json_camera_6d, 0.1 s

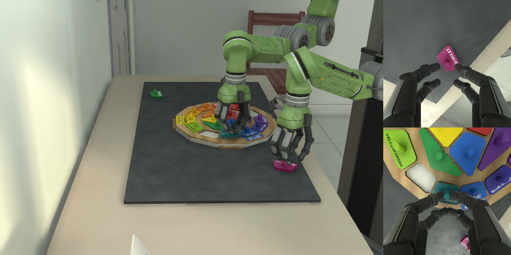R 123 3 1381, -2 91 42, 94 -13 31, 6, tips 18 -12 145, 18 11 145, -18 5 143, -18 -5 143. L 266 75 1225, -2 91 41, 82 -23 53, 27, tips 19 21 146, 18 -21 146, -18 -21 146, -18 21 147. Base. Camera 632, 2 -91 -42
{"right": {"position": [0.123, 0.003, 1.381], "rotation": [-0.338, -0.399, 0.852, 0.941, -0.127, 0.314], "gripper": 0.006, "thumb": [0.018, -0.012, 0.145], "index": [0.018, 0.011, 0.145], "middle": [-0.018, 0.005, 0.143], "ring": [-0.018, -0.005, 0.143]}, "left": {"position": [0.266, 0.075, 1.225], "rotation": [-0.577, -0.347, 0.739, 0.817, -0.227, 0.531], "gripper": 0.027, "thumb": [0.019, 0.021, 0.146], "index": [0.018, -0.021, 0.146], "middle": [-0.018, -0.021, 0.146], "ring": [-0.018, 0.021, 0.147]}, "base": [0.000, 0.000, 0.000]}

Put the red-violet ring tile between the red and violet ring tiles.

{"right": {"position": [0.122, 0.004, 1.381], "rotation": [-0.309, -0.403, 0.861, 0.951, -0.115, 0.287], "gripper": 0.000, "thumb": [0.018, 0.011, 0.133], "index": [0.018, -0.021, 0.126], "middle": [-0.018, -0.020, 0.127], "ring": [-0.018, 0.020, 0.127]}, "left": {"position": [0.266, 0.078, 1.227], "rotation": [-0.577, -0.348, 0.739, 0.817, -0.227, 0.530], "gripper": 0.027, "thumb": [0.019, 0.022, 0.146], "index": [0.018, -0.021, 0.146], "middle": [-0.018, -0.021, 0.146], "ring": [-0.018, 0.021, 0.147]}, "base": [0.000, 0.000, 0.000]}
